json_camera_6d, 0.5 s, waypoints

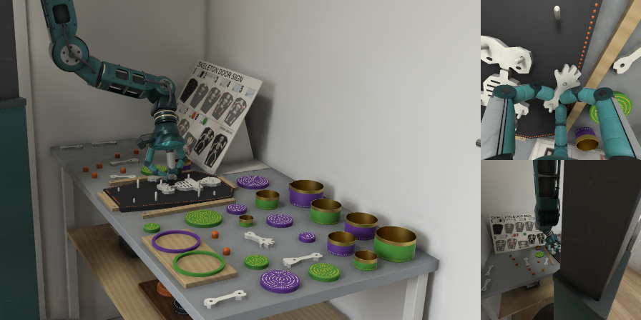R -202 53 1736, -3 95 30, -33 -30 90, 15, tips 0 -20 136, 6 4 136, -17 10 136. Base. Camera 593, 4 -95 -30
{"arm": {"position": [-0.202, 0.053, 1.736], "rotation": [-0.945, 0.069, -0.320, -0.325, -0.298, 0.897], "gripper": 0.015, "thumb": [0.000, -0.020, 0.136], "index": [0.006, 0.004, 0.136], "middle": [-0.017, 0.010, 0.136]}, "base": [0.000, 0.000, 0.000]}

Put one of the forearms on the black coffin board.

{"arm": {"position": [-0.202, 0.050, 1.735], "rotation": [-0.945, 0.069, -0.320, -0.325, -0.298, 0.898], "gripper": 0.019, "thumb": [0.000, -0.023, 0.136], "index": [0.008, 0.005, 0.136], "middle": [-0.019, 0.011, 0.136]}, "base": [0.000, 0.000, 0.001]}
